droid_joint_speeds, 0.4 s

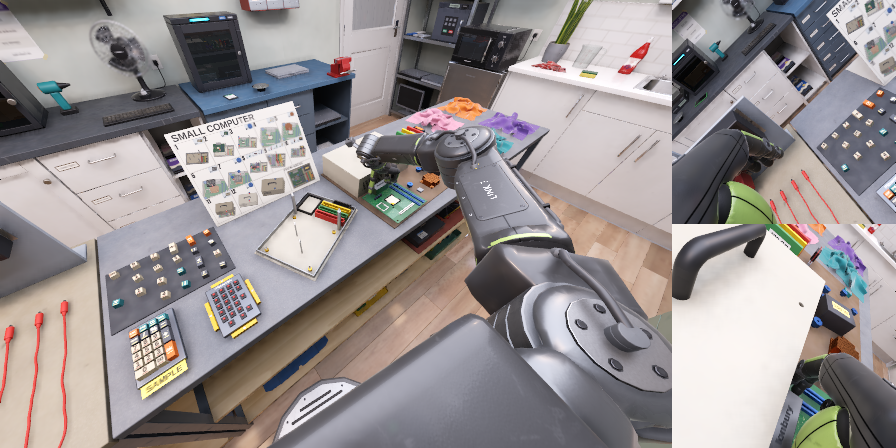R joints 90 40 -122 51 -109 66 -80, 606 -499 40, 1 0 -100, 22 -97 0, 85, tips 15 -3 125, 24 97 126, 6 97 125, -10 40 66, -21 40 59. L joints 6 106 26 115 100 -78 32, 392 372 372, 0 0 -100, -100 0 0, 96, tips 15 12 123, 21 -106 124, 4 -106 125, -13 -107 122, -28 -104 102. Torso joints 462. Base. Head -28 48. Camera 92 -37 569, 59 -32 -74, -47 -88 0

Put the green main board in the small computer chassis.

[0.00, 0.00, 0.00, 0.00, 0.00, 0.00, 0.00, 0.23, 0.000, 0.016, 0.000, 0.000, -0.014, 0.000, -0.002, -0.022, 0.000, 0.000, 0.000, 0.000, 0.000, 0.000, 0.000, 0.00, 0.00, 0.00, 0.00, 0.00, 0.00, 0.00, 0.00, 0.000, 0.000, 0.000, 0.000, 0.000, 0.000, 0.000, 0.000, 0.000, 0.000, 0.000, 0.000, 0.000, 0.000, 0.000, 0.000, 0.000, 0.000, 0.000, 0.00, 0.00]
